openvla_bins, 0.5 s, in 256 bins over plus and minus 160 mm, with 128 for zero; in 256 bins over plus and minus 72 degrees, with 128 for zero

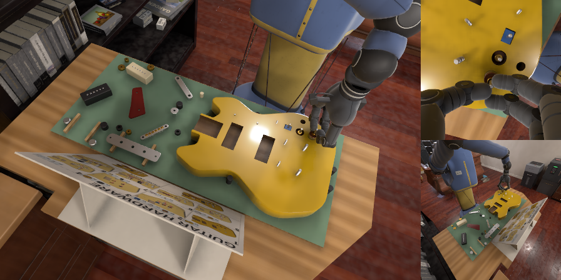R 301 -22 791, -9 50 86, 8 -86 50, 0, tips 0 -10 158, 15 10 160, -15 2 157. Base. Camera 716, 8 -52 -85

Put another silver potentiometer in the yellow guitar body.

127 132 135 128 128 128 0 128 128 128 128 127 127 128 128 128 128 128 128
